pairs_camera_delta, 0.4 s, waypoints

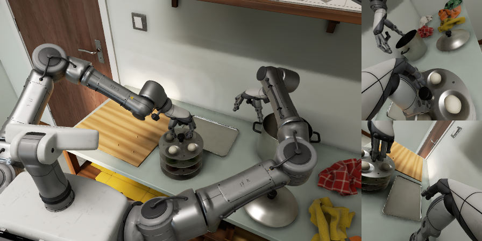R 280 -26 1150, 1 77 64, -68 -47 56, 104, tips 9 -10 133, 25 113 135, 7 113 135, -11 44 71. L 2 59 1134, -1 77 64, -99 8 -11, 37, tips 14 -24 134, 25 -77 136, 7 -77 136, -11 -43 71. Base. Camera 1768, -1 -77 -64

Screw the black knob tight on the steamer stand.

R: position x=-1 y=-1 z=+1 thumb thumb_x=+0 thumb_y=+1 thumb_z=+0 index index_x=+0 index_y=+0 index_z=+0 middle middle_x=+0 middle_y=+0 middle_z=+0 ring ring_x=+0 ring_y=+0 ring_z=+0 | L: position x=-1 y=+1 z=+0 rotation rx=+0.1 ry=-32.5 rz=-27.9 grip=+1 thumb thumb_x=+0 thumb_y=+1 thumb_z=+0 index index_x=+0 index_y=-1 index_z=-1 middle middle_x=+0 middle_y=+0 middle_z=+0 ring ring_x=+0 ring_y=+0 ring_z=+0 | base forward=+0 left=+0 turn_left=+0.0
